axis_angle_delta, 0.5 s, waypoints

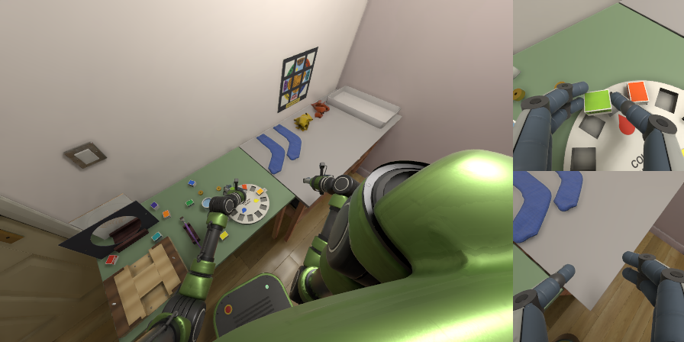R 401 -500 942, 52 -48 -71, -51 -84 19, 60, tips 0 -39 145, 12 38 147, -12 38 147. L 582 -134 846, 77 -12 -62, -32 -92 -22, 29, tips 0 23 146, 12 -21 146, -12 -24 147. Base. Camera 100 -34 1610, 55 -27 -79, -43 -90 0

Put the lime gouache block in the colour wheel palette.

right position: 0.0 0.0 0.0; gripper: 6.0; thumb: 0.0 0.0 0.0; index: 0.0 0.0 0.0; middle: 0.0 0.0 0.0
left position: -9.9 -7.1 -0.1; rotation: 0.01 0.00 -1.00 23.1; gripper: 2.7; thumb: 0.0 -0.1 0.0; index: 0.0 -0.1 0.0; middle: 0.0 0.3 -0.1
base: 0.0 0.0 0.0
